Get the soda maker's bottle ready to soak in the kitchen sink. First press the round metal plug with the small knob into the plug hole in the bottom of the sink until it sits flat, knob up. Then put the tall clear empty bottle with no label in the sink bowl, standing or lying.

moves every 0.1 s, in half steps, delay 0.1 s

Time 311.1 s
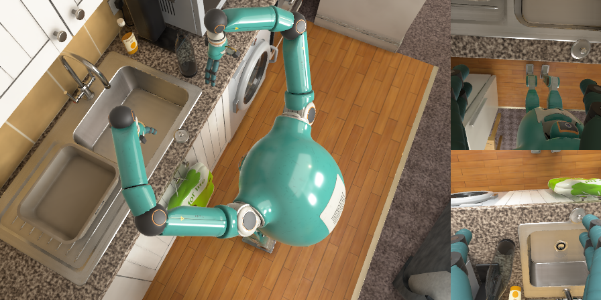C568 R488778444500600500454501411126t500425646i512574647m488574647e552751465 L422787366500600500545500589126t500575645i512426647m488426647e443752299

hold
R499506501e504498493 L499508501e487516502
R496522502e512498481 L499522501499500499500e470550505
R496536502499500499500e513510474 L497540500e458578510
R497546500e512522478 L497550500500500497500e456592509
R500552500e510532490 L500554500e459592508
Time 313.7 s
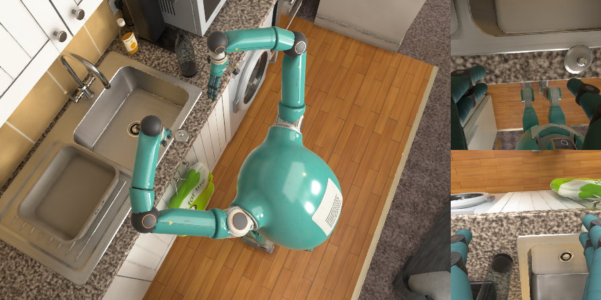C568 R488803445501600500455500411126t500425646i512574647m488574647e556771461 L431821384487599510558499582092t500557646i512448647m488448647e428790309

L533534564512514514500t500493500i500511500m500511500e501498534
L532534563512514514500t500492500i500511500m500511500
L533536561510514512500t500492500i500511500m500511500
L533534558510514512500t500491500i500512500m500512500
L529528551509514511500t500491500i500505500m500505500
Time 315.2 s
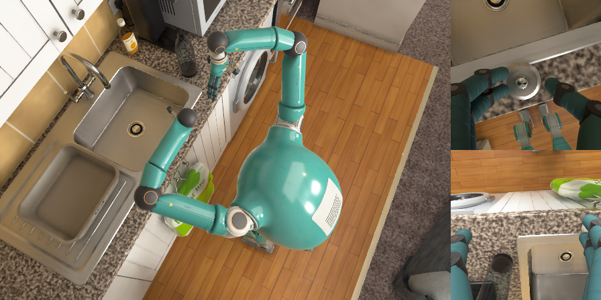C568 R488803445501600500455500411126t500425646i512574647m488574647e556771461 L444836409473592528573501568040t500530645i512473646m488473646e428792326

L497536494t500494499i500505499m500505499e493510493
L498538493501500499500t500497500i500503500m500503500e494510492
L500536494t500496500i500505500m500505500
L498528496t500496501i500504501m500504501
L500514497i500505500m500505500
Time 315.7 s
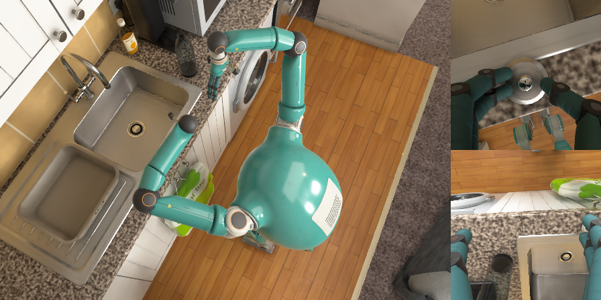C568 R488803445501600500454500411126t500425646i512574647m488574647e556771461 L444846407473592529573500568030t500525645i512477647m488477647e426796324

Lt500496500i500505500m500505500
L501504501499500499500t500495500i500506500m500506500
Lt500495500i500505500
L501504501t500495500i500505500m500506500
Lt500500499i500506500m500507500
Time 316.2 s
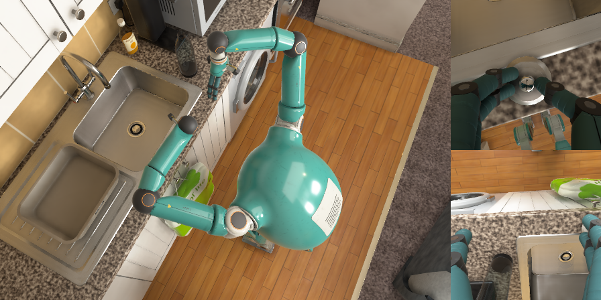C568 R488803444501600500455500411126t500425646i512574647m488574647e556771461 L444846407473592528573500568020t500519646i512485647m488479648e426796324

Lt500501500i500505500m500507499
Li500506500m500508499
Li500506500m500509499
Li500506500
Li500501499
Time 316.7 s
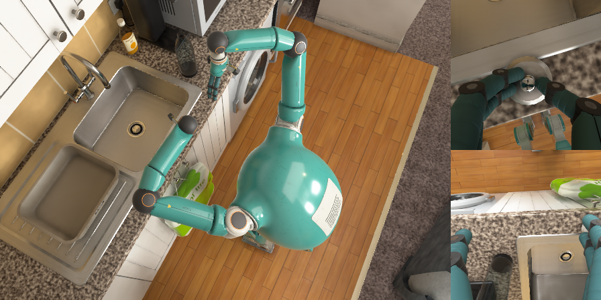C568 R488803444501600500455501411126t500425646i512574647m488574647e556771461 L443846407473592528573501568018t500521646i512491648m488481648e426796324

Lm500509498
L503506503m500510498
hold
hold
Lm500509499
